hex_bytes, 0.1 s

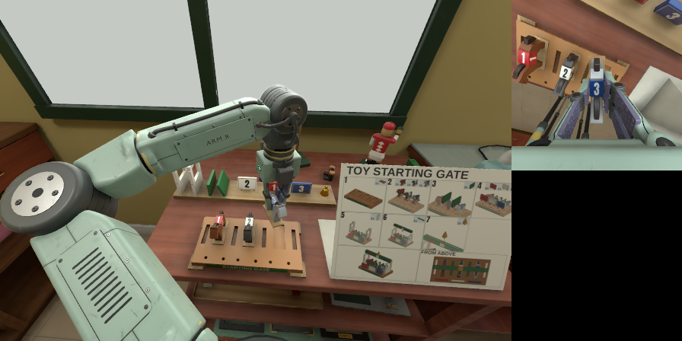R 48 390 363, 0 100 0, 95 0 31, 19. Base. Camera 529, 0 62 78, 100 0 0

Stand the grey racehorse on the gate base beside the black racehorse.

7B48248687ED802936FF1800800800
